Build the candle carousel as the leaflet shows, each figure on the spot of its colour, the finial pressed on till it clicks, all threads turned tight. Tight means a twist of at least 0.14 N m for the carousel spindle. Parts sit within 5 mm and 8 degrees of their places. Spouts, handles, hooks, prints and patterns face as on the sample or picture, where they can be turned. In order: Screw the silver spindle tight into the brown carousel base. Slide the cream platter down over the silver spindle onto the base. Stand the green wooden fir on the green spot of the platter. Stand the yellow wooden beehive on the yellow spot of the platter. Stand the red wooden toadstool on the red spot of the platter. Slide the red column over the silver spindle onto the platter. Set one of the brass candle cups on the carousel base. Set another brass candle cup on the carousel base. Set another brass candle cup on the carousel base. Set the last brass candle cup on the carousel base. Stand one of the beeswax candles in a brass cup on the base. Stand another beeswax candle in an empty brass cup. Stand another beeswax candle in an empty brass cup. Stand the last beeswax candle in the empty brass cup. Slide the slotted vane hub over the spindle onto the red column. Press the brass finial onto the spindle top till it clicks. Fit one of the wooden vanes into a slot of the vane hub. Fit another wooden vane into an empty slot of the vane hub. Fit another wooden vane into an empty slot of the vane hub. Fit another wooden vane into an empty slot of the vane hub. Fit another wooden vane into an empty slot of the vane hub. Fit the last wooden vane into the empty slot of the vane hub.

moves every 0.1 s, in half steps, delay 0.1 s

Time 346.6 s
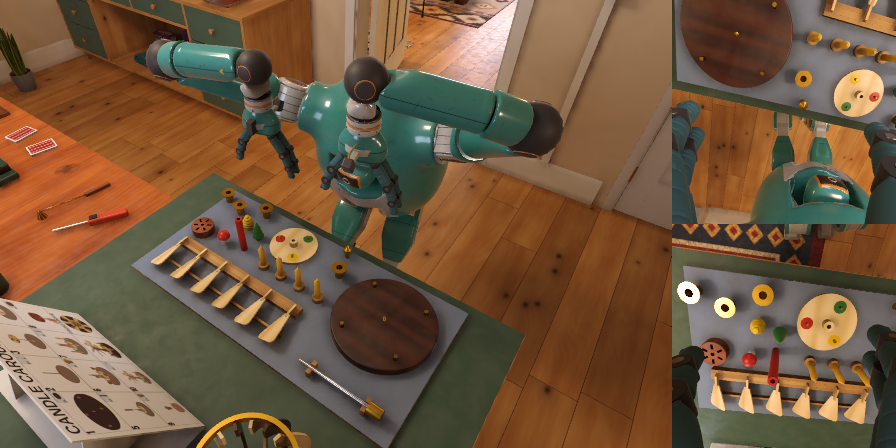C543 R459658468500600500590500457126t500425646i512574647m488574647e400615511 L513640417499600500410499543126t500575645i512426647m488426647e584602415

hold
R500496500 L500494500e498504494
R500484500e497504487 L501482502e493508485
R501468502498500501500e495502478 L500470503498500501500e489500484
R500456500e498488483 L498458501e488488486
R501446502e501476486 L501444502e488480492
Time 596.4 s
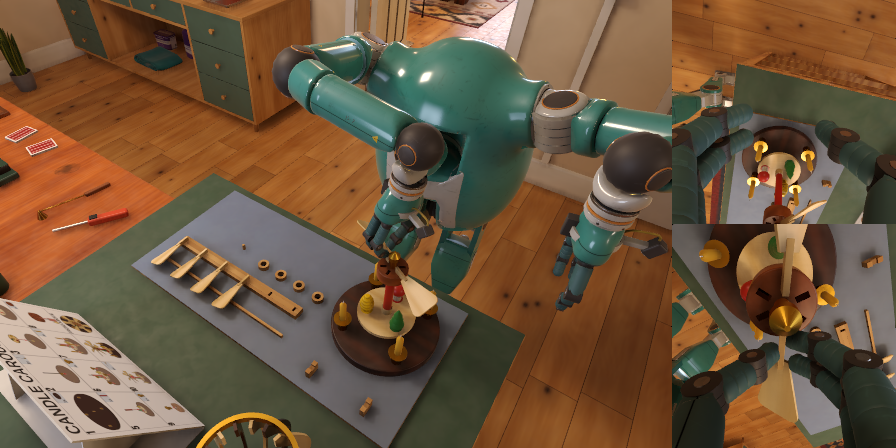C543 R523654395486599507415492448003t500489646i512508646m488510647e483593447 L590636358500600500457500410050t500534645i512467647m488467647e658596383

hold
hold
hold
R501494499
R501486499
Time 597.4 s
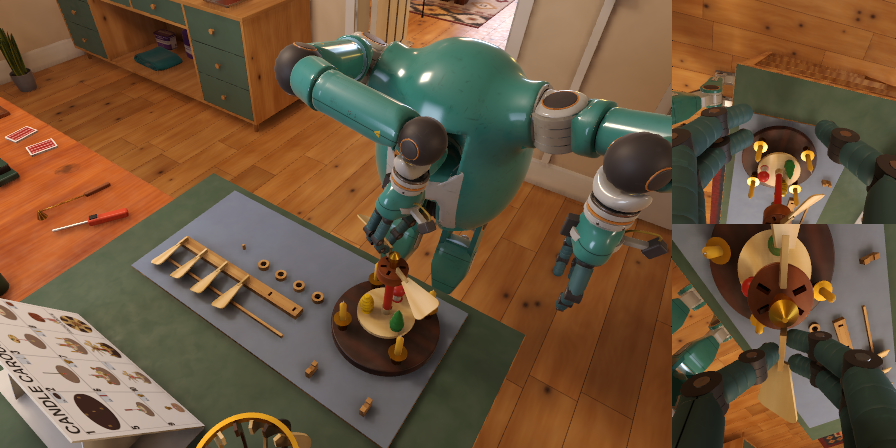C543 R523650394486599508415492448003t500489646i512508646m488510647e484591447 L590636358500600500457500410050t500534645i512467647m488467647e658596383

hold
R500500500501500499500
R499502499506498497500
R499506499510498496500
R500508497513498496500
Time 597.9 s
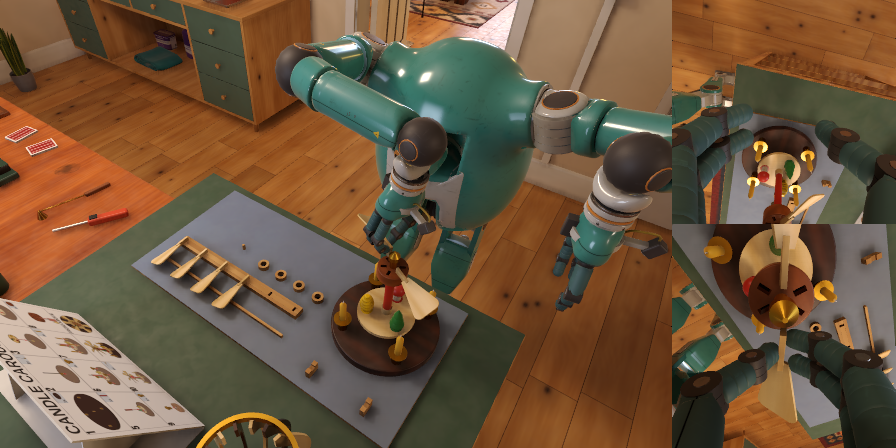C543 R523650394487599511416495447004t500489646i512508646m488510647e485592447 L590636358500600500457500410050t500534645i512467647m488467647e658596383

R501506496513498496500
R500508497511498497500
R499512499507498499500
R499514499504500499500
R499514499503500500500
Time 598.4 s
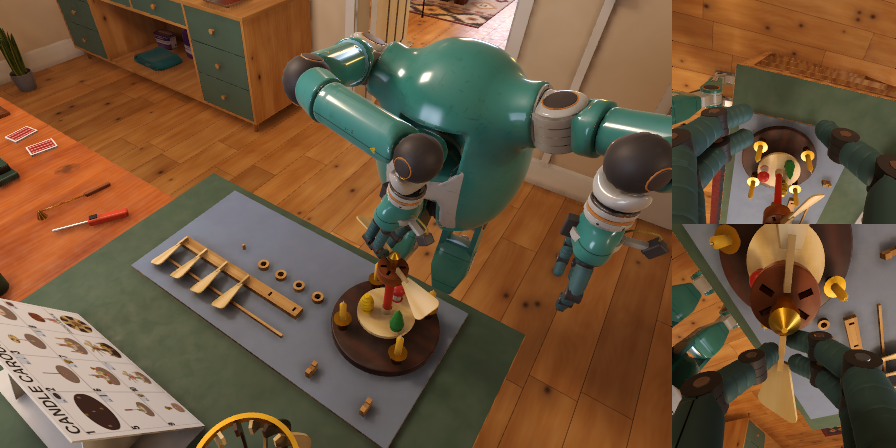C543 R523653394490597520416502445003t500489646i512508646m488510647e488596444 L590636358500600500457500410050t500534645i512467647m488467647e658596383

R500512500504500501500
R500508500506500503500
R501508499506500503500
R500508497506500503500t500510496i500494498m500491496
R500506500503500503500t500511495i500493497m500490496
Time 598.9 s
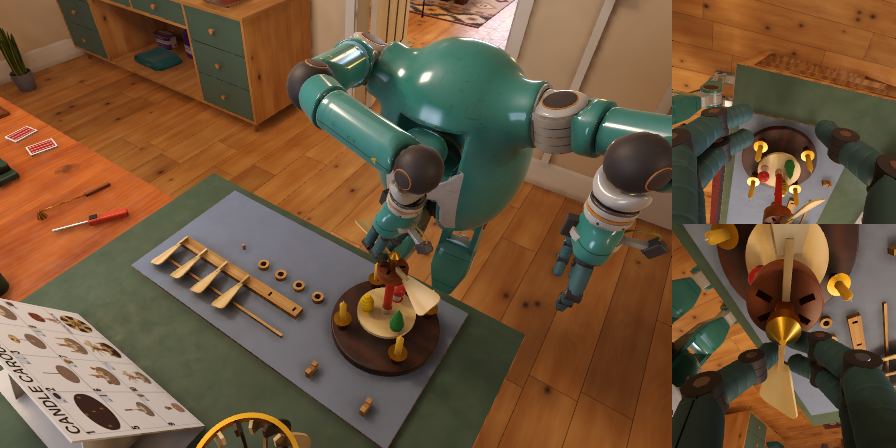C543 R523655394488596525416504446003t500489646i512508646m488510647e491598443 L590636358500600500457500410050t500534645i512467647m488467647e658596383

R500504500
hold
hold
Rt500508497i500495498m500492497
R500500500t500503499i500498499m500497499
R500498500t500499500i500501500m500501500
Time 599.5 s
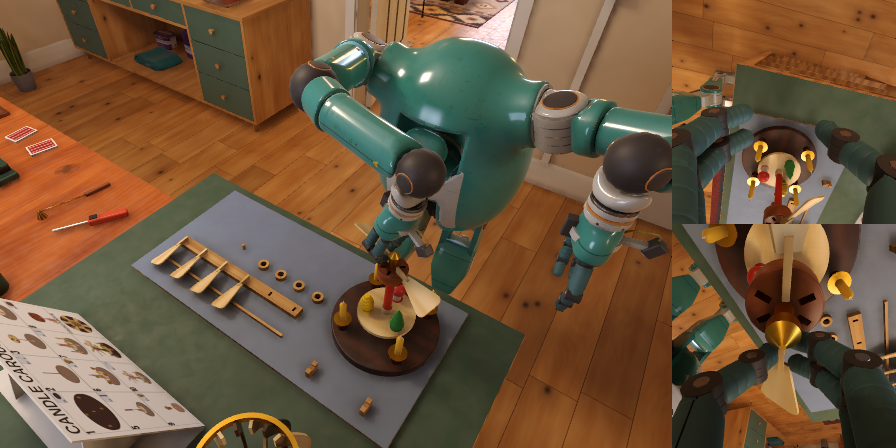C543 R523656394488596525416503446003t500489646i512508646m488510647e491598443 L590636358500600500457500410050t500534645i512467647m488467647e658596383

R501494501t500498500i500502500m500502500
R501484501t500497500i500503500m500503500
R500476500t500496500i500504500m500504500
R497474497497500500500t500496500i500505500m500504500
R497478497494502500500e496478507
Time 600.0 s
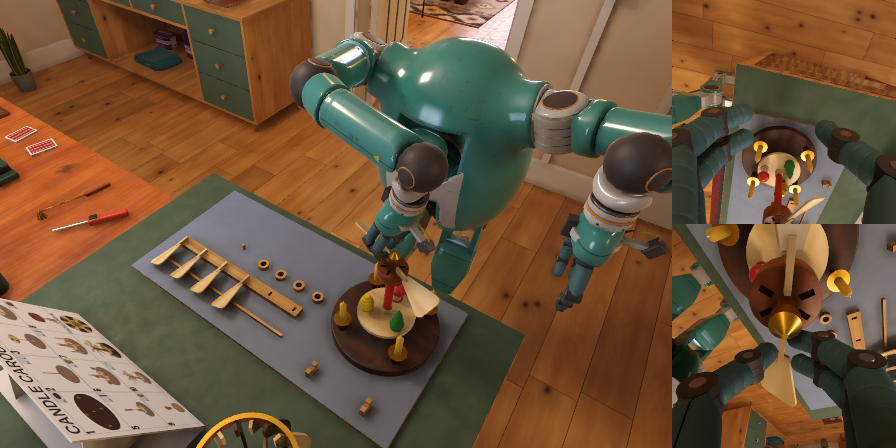C543 R523652394487596525416503446011t500485646i512512646m488514647e491595443 L590636358500600500457500410050t500534645i512467647m488467647e658596383

R497486497489504500500i500503500
R496496496484504502500
R496500496483504500500
R497500494483504500500
R499500496483504500500
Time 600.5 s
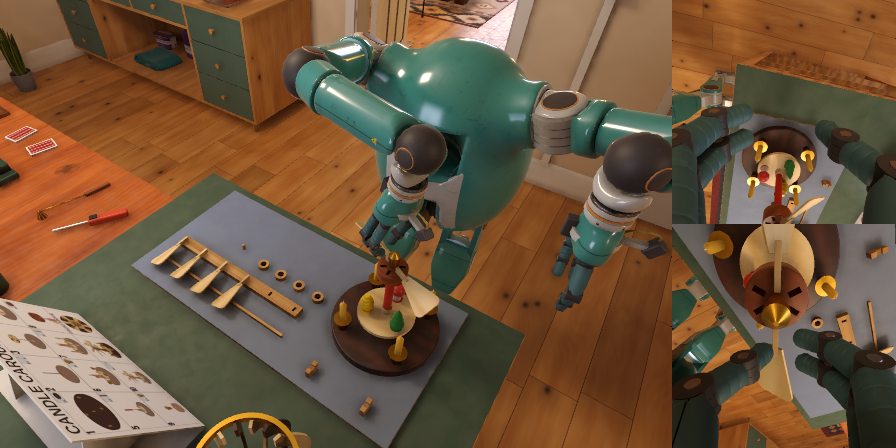C543 R522649393487598514415497448016t500483646i512516646m488516647e487592446 L590636358500600500457500410050t500534645i512467647m488467647e658596383

R497500497483504503500
R497500497484504502500
R496500496483504500500
R497500497483504500500
R497500497486502500500
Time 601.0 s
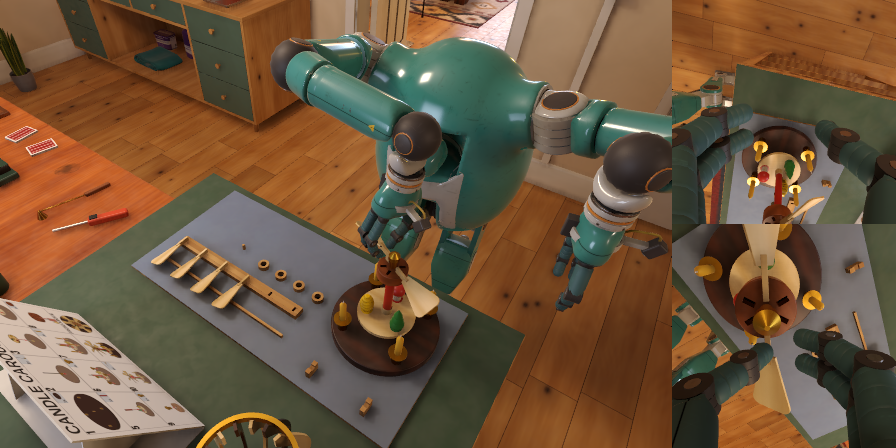C543 R521649391486599499413487453016t500483646i512516646m488516647e482590449 L590636358500600500457500410050t500534645i512467647m488467647e658596383

R500500497
hold
hold
hold
R499508501500504500500
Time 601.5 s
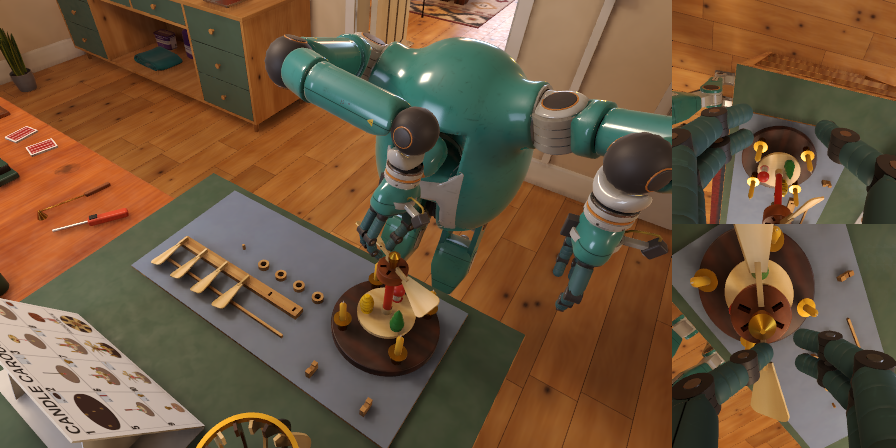C543 R521649391486599493412484454016t500483646i512516646m488516647e480589451 L590636358500600500457500410050t500534645i512467647m488467647e658596383

R499514501
R499516501500504500500
R500518500
R500522500t500499500
R500522500
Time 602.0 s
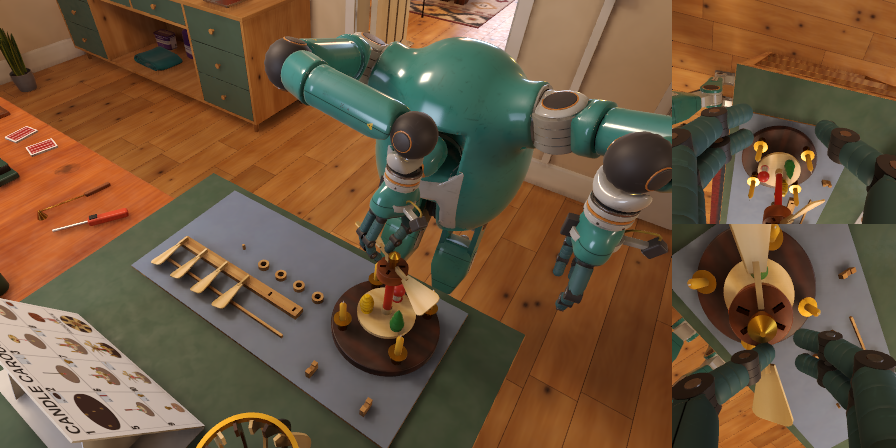C543 R521652391486599493411485457014t500485645i512516646m488516647e479591450 L590636358500600500457500410050t500534645i512467647m488467647e658596383

hold
R497512500t500496502
Rt500495502
Rt500494502
R499508499t500494503
R494502497t500493503
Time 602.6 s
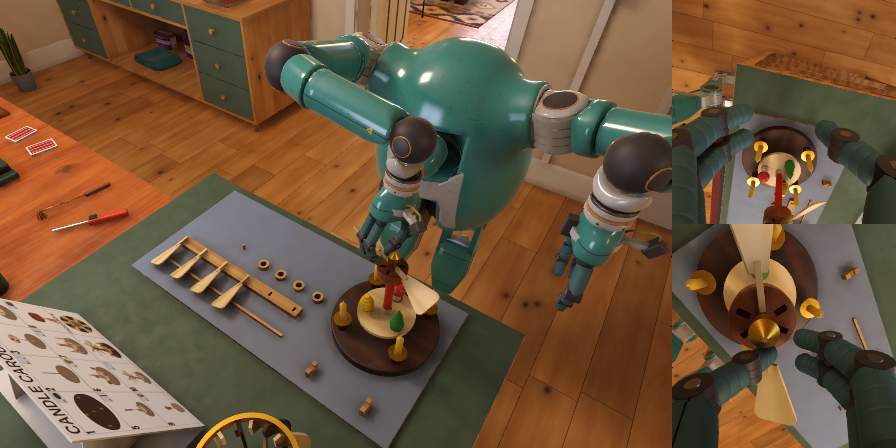C543 R521654391487599493411485457013t500485644i512516646m488516647e479591450 L590636358500600500457500410050t500534645i512467647m488467647e657596383

R493494496
R494482497
R494470500500496500500t500493501i500503500m500503499
R479468507500482500500t500498499
R456482516500464500500t500501499m500502500e459488533
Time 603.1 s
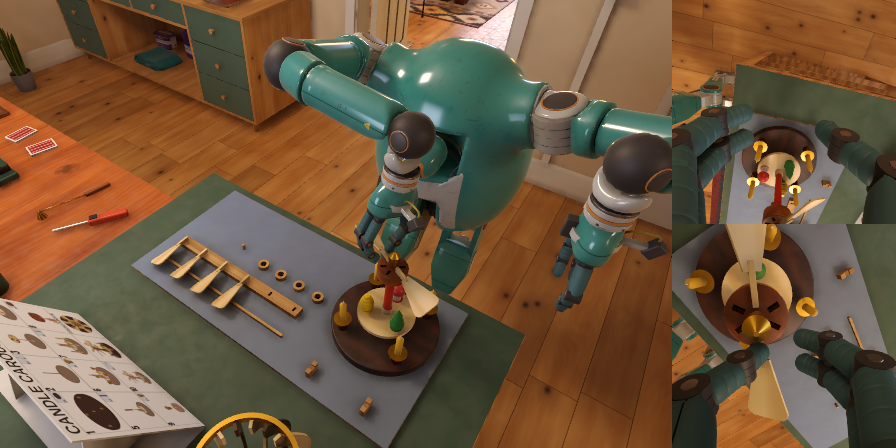C543 R519649391487599493412485454023t500477647i512517646m488517646e477589452 L590636358500600500457500410050t500534645i512467647m488467647e658596383

R431508522501442496500t500503499
R414532528503426494500i500501500
R410550529504424496500
R411556528503426497500
R415558526503426497500
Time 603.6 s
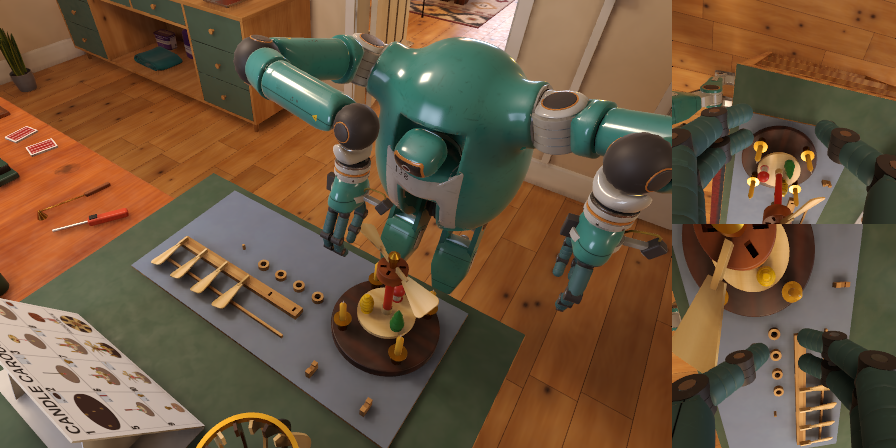C543 R499655398495599490453489412022t500479646i512519646m488519647e457598467 L590636358500600500457500410050t500534645i512467647m488467647e658596383

R417558528504426499500e451540553
R415558526504428499500e460534550
R415560526504426499500e467538546
R417560525503426500500e474538538
R417558525504426501500e479534533
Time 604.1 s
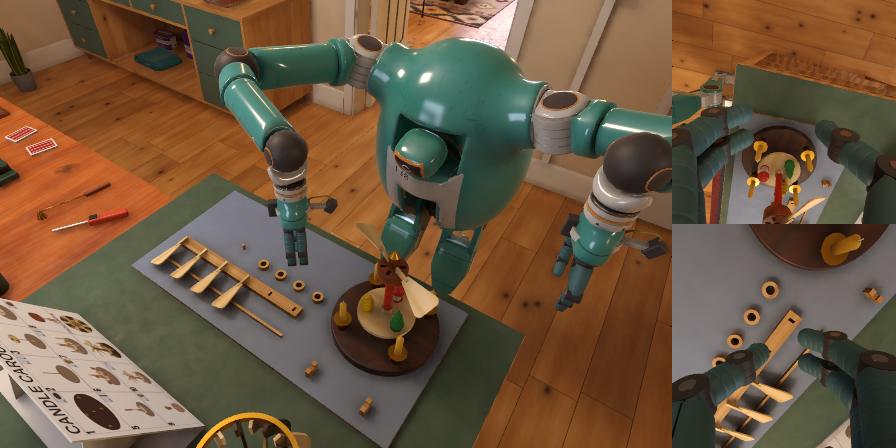C543 R476672406504600494520493402022t500480646i512519646m488519647e446609480 L590636358500600500457500410050t500534645i512467647m488467647e658596383

R415560526506426503500e482534527
R417558525503428503500e486530523
R421556523503430503500
R425552522503434503500
R444542518503448503500
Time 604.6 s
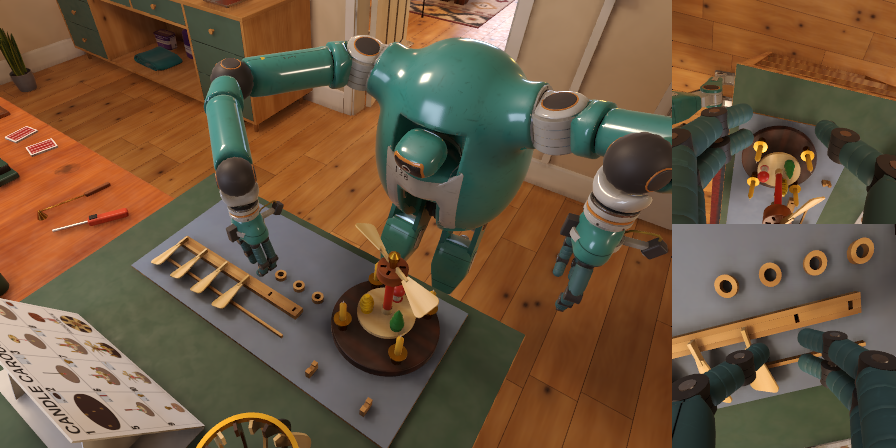C543 R453688413505600501577497436022t500480646i512519646m488519647e443617486 L590636358500600500457500410050t500534645i512467647m488467647e658596383

R461528512501464501500
R480514506501482501500
hold
hold
hold
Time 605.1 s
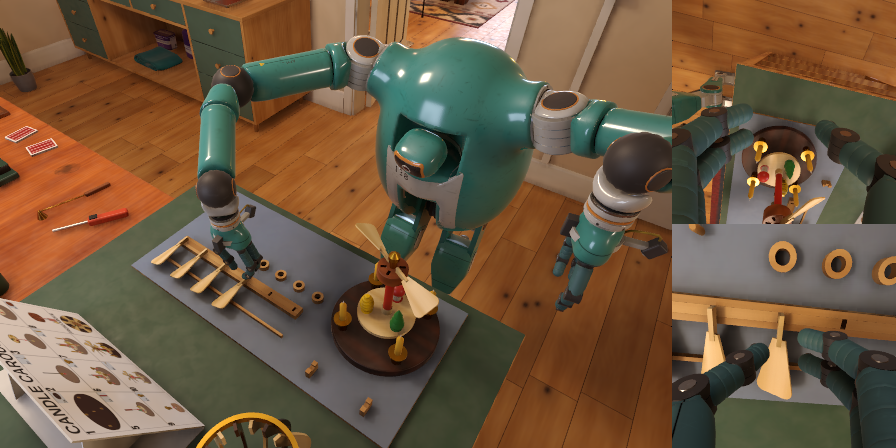C543 R446693416504600504589498455022t500480646i512519646m488519647e443619486 L590636358500600500457500410050t500534645i512467647m488467647e658596383

R500518500
R500536500501502501500
R500542500
R500538500
R501532501
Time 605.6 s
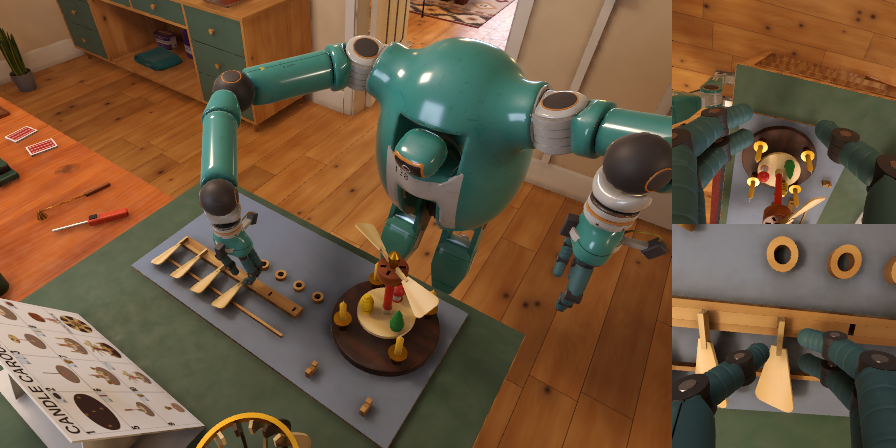C543 R446700416503600505589499454022t500480646i512519646m488519647e443624485 L590636358500600500457500410050t500534645i512467647m488467647e657596383

R500522500
hold
R500502500
Rt500505500i500496500m500496500
Ri500495500m500495500
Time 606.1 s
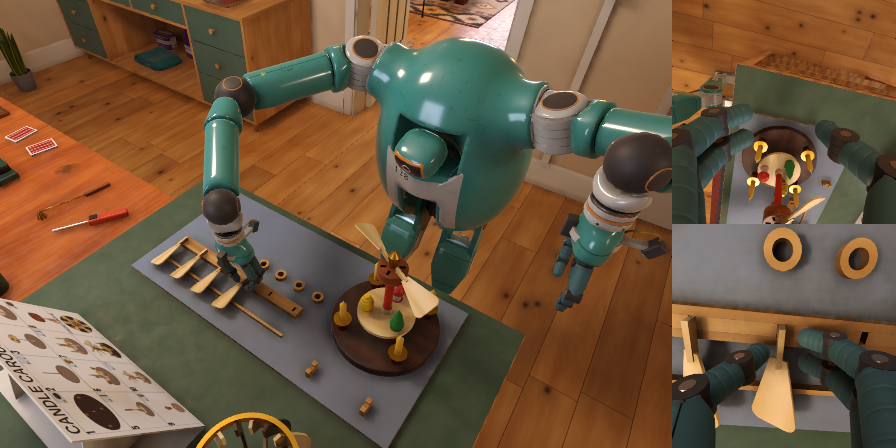C543 R446704416503600504589499454022t500480646i512519646m488519647e443625485 L590636358500600500457500410050t500534645i512467647m488467647e658596383

Rt500505500m500495500
Rt500505500i500495500m500495500
Rt500505500i500495500m500495500
Rt500505500i500495500m500495500
Rt500500499i500495500m500494500
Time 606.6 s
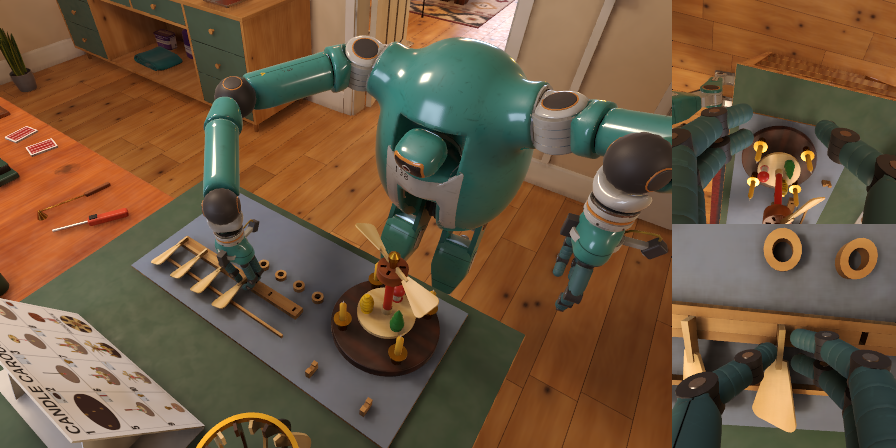C543 R446704416503600504589500454008t500487646i512512647m488512647e443625485 L590636358500600500457500410050t500534645i512467647m488467647e657596383

Rt500499499i500495500m500499499
Ri500495500
Rt500504499i500499499m500497499
Rt500508497i500498498m500494498
Rt500512495i500495497m500491497
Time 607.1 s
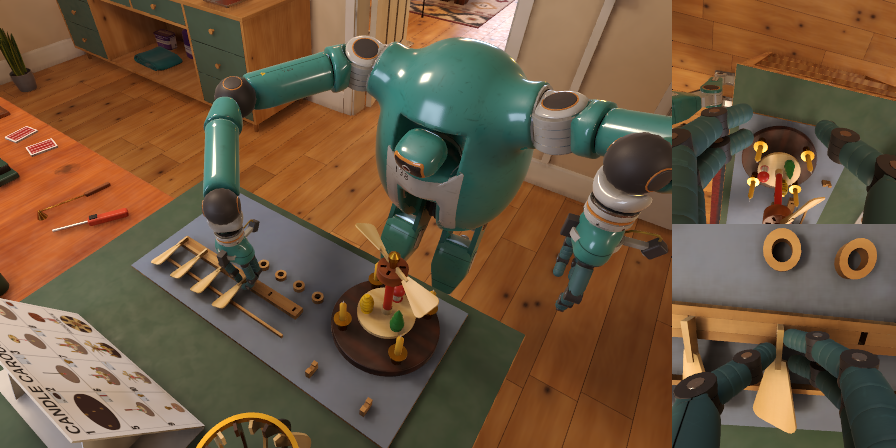C543 R446704416503600504589499454006t500486646i512507647m488510646e443625485 L590636358500600500457500410050t500534645i512467647m488467647e658596383

Rt500512496i500493497m500490497
Rt500511496
Ri500493497
Rm500490496
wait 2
R499498501494500494500e496494510
R497496503491498489500
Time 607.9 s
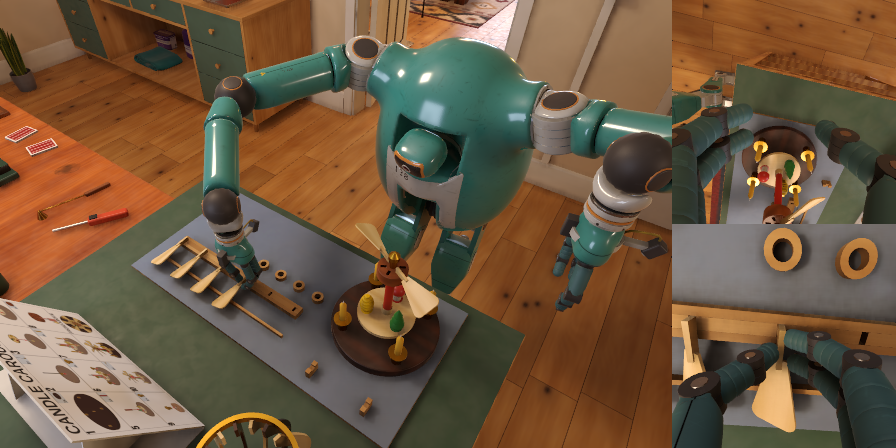C543 R446704416504600503589497454003t500488645i512508646m488509647e443625486 L590636358500600500457500410050t500534645i512467647m488467647e658596383

R497490503494498492500
R499482501
R501462499
R507444499500496500500
R524436493500484500500
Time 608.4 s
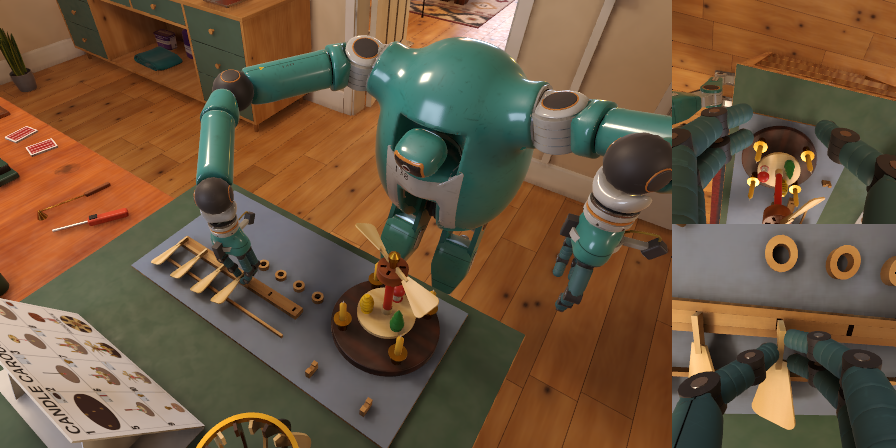C543 R446695416508600500589493456003t500488645i512508646m488509647e442621489 L590636358500600500457500410050t500534645i512467647m488467647e658596383

R545436488501470501500
R563436481501458501500
R575436478500450500500e515466467
R579438477500448500500
R579436477499448501500
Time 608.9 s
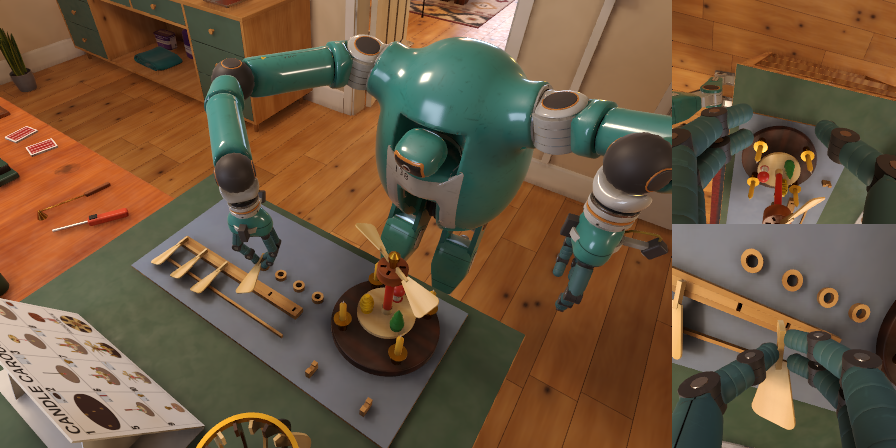C543 R463678410507600503600493494003t500488645i512508646m488509647e445613481 L590636358500600500457500410050t500534645i512467647m488467647e658596383

R578438478499448501500
R578436475500448500500
R579438474500448500500
R579438477500448500500e539466451
R579436477499448501500e542462451
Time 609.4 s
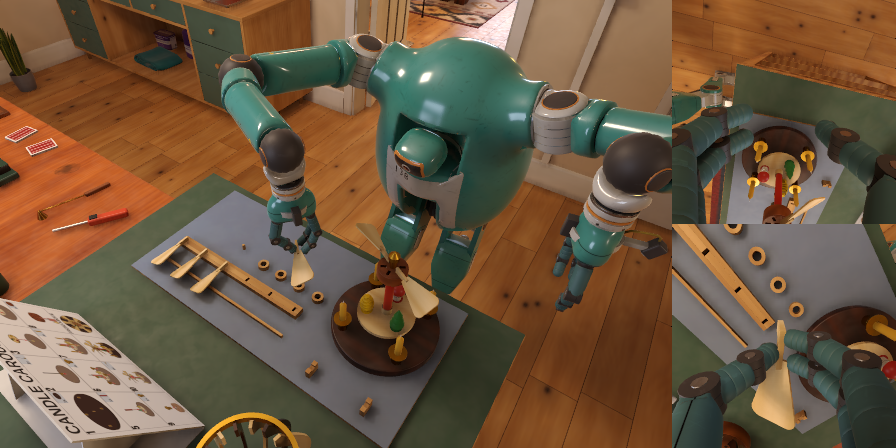C543 R485660404504600506590494543003t500488645i512508646m488509647e454605469 L590636358500600500457500410050t500534645i512467647m488467647e657596383

R579436477499448501500e548466451
R579438477500448500500e552470450
R579436477500448500500e557466453
R583446475500444500500e562472451
R586452472499442501500e567474454
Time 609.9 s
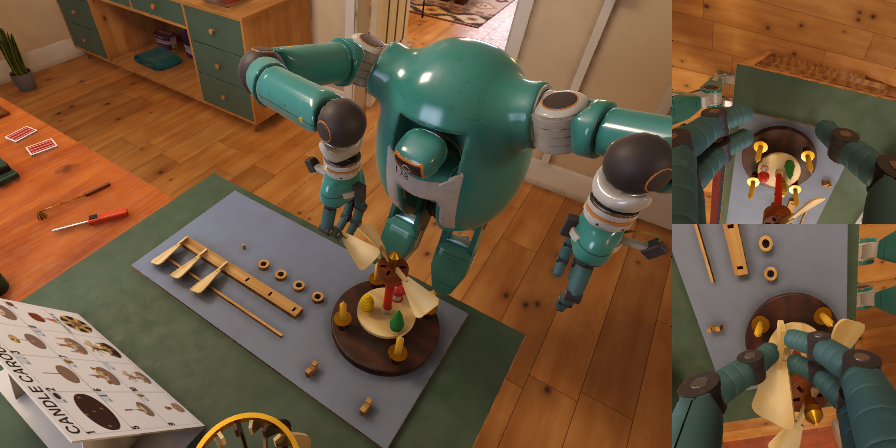C543 R505645397501600507562494578003t500488645i512508646m488509647e465598458 L590636358500600500457500410050t500534645i512467647m488467647e657596383

R592464472499440501500e574482453
R596468471497438500500e579484457
R596478471497436500500e584488459
R590492471497440500500e582494465
R562528480500458500500e549514475
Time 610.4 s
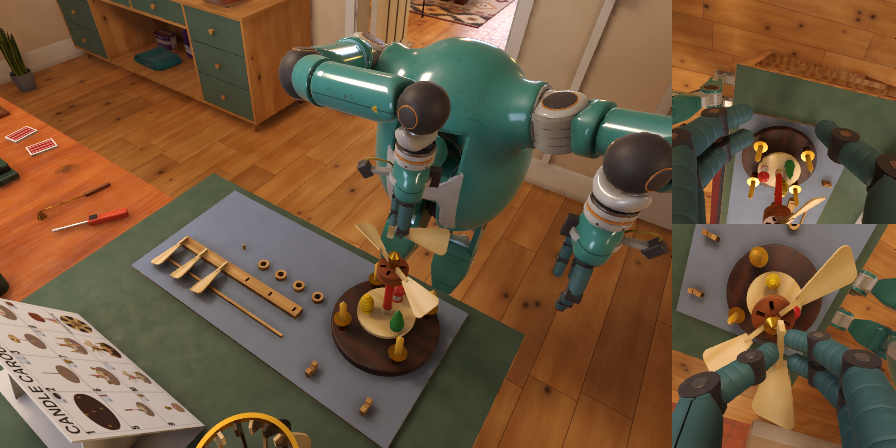C543 R533636388497600504503496600003t500488645i512508646m488509647e491592444 L590636358500600500457500410050t500534645i512467647m488467647e658596383

R528566491500478500500e513534484
R508566497
R501542499
R499526501
R500508500
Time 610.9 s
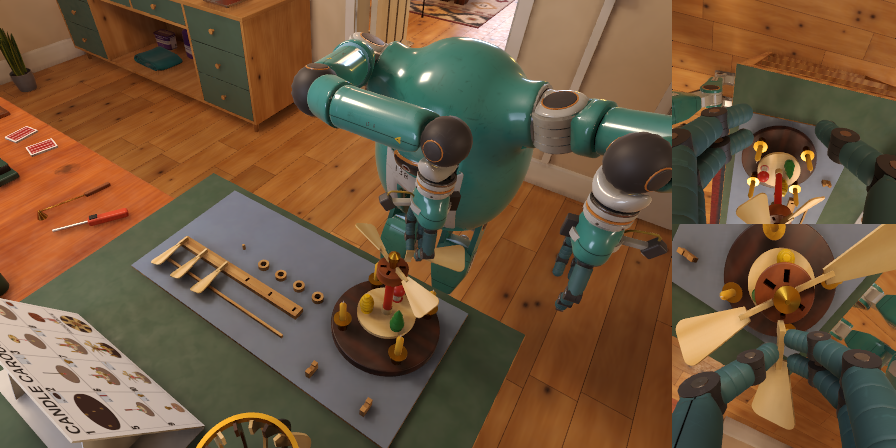C543 R536649387496600504493496600003t500488645i512508646m488509647e492598442 L590636358500600500457500410050t500534645i512467647m488467647e658596383

hold
hold
R496506501504498496500
R490512502508498491500
R490514502508500491500
R492514500506500491500
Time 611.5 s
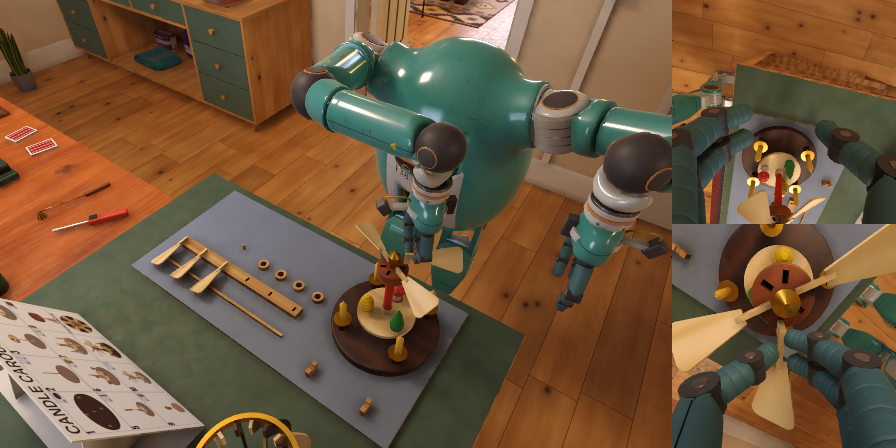C543 R536650388499600507492493599003t500488645i512508646m488509647e491601442 L590636358500600500457500410050t500534645i512467647m488467647e658596383

R496516501
R499516501501500496500
R499512501501500496500
R497508500500500494500
R497508500499500493500
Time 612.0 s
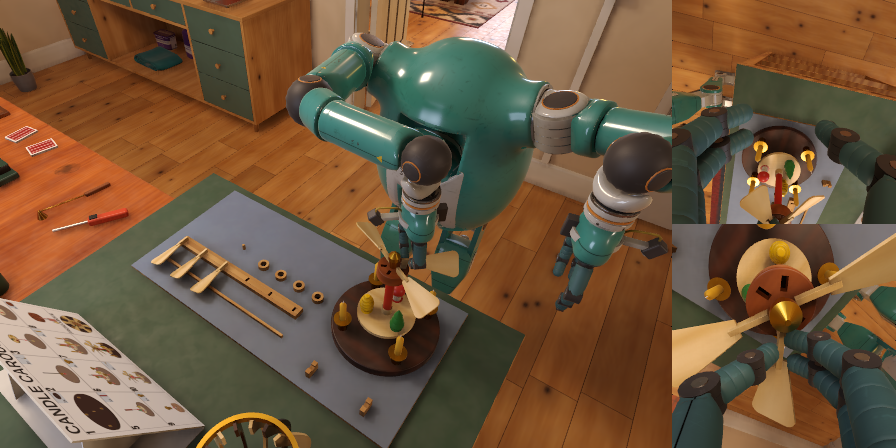C543 R535654388505599510492490599003t500488645i512507646m488509647e488605442 L590636358500600500457500410050t500534645i512467647m488467647e658596383

R497510500500500494500
hold
hold
hold
R500502500t500505498i500497499m500495498
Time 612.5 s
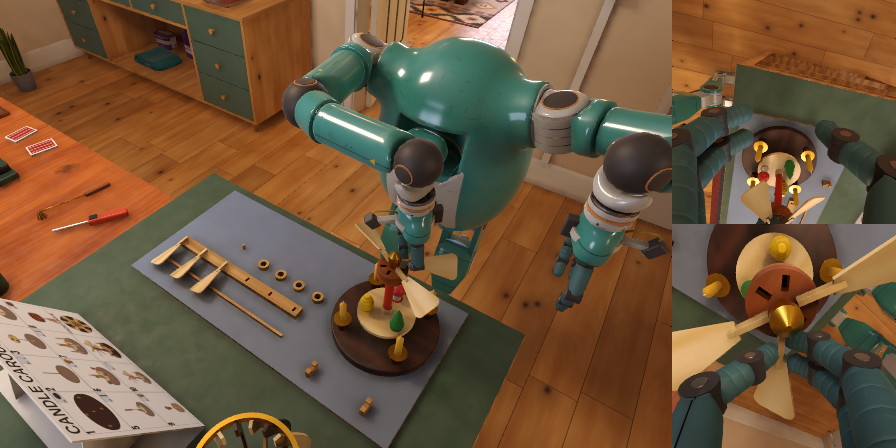C543 R534655388509599510491491599003t500488645i512507646m488509647e487606443 L590636358500600500457500410050t500534645i512467647m488467647e658596383

R500498500t500501500i500499500m500499500
R500498497t500498500i500502500m500502500
R500496497499500499500t500497500i500503500m500503500
R500488500t500496500i500504500m500504500
R499480501500500500500t500496500i500506500m500506500
R499476501501502501500t500498500m500504499
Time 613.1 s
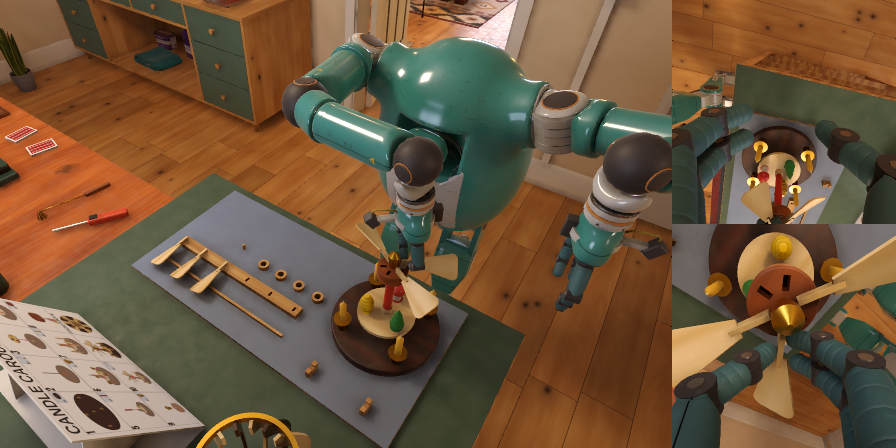C543 R534653388509599509491492599011t500484646i512511646m488513648e487605443 L590636358500600500457500410050t500534645i512467647m488467647e658596383

R499480504503504503500
R494488509504510507500i500502500
R490496513507514510500
R489500514509516511500
R492500511509514511500
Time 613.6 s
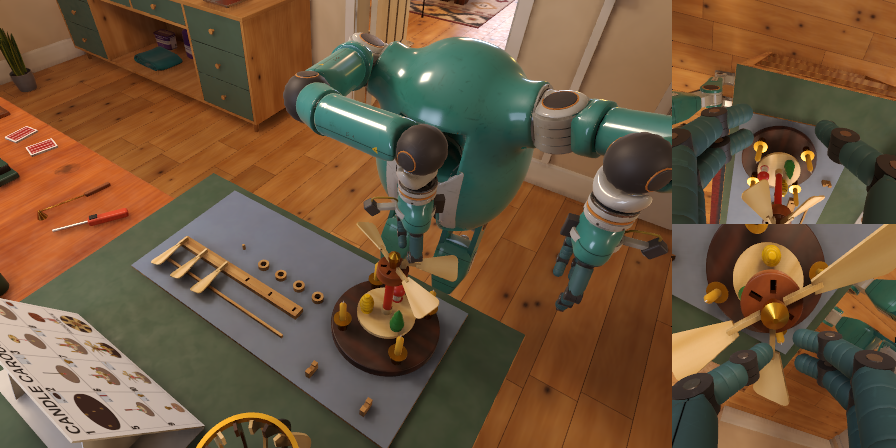C543 R533650390504599513501487599016t500482646i512515646m488516647e488602443 L590636358500600500457500410050t500534645i512467647m488467647e658596383

R496500507504508507500
hold
hold
hold
R500508497500502500500e500496500
